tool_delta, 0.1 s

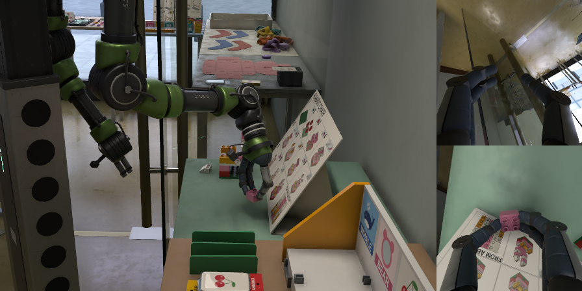R 107 595 1164, 0 100 -2, -55 2 84, 25, tips 0 -20 144, 12 22 146, -12 22 146. L -324 712 1570, 8 78 62, -67 -42 61, 41, tips 0 29 145, 12 -28 147, -12 -28 147. Base. Camera 1436, 1 37 93, 100 -2 0

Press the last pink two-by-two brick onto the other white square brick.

R459568472498499467485t500531483i500472488m500472488 L500500500500500500501t500500500i500499500m500499500 B500500500
